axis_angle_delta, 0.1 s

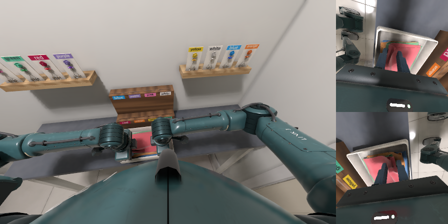R 346 26 42, 21 3 -98, -97 -12 -21, 26. L 324 170 44, 22 2 -98, 97 14 22, 26. Base. Head 0 48. Camera 108 0 543, 67 0 -74, 0 -100 0

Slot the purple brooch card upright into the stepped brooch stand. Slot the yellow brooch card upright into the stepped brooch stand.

right position: -0.8 -0.1 0.4; rotation: -0.32 0.95 0.00 1.6
left position: -0.7 -0.1 0.4; rotation: 0.00 0.95 0.32 1.6
base: 0.0 0.0 0.0
head: -0.1 -0.1
